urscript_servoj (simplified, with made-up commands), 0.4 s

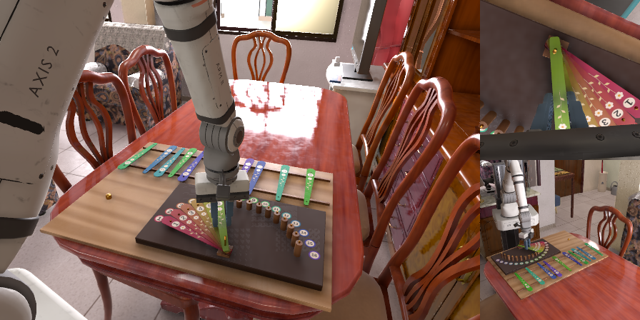R joints -3 33 124 1 23 -38, 491 22 56, 0 0 -100, -65 76 0, 20. Torso joints 482. Base. Camera 76 -258 513, 75 43 -51, 51 -86 3
servoj([-0.0483, 0.5823, 2.1600, 0.0098, 0.3955, -0.6660])
rq_move(210)
set_torso([0.482])
set_base([0.000, 0.000, 0.0000])

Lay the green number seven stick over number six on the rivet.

servoj([-0.0484, 0.5740, 2.1596, 0.0096, 0.4042, -0.6658])
rq_move(177)
